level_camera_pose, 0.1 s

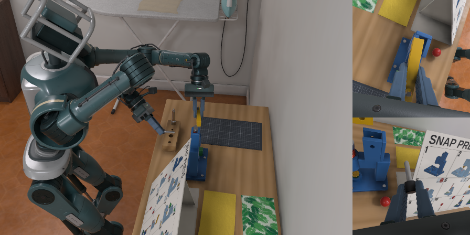R -54 927 1118, 65 62 -44, -11 -50 -86, 15. L 91 915 1205, -1 91 -42, -100 -1 0, 15. Base. Camera 1173, 0 61 79, 100 -1 0
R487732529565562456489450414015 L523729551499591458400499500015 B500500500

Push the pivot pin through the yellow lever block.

R487732530565561456489450414000 L522730549494591458401499512000
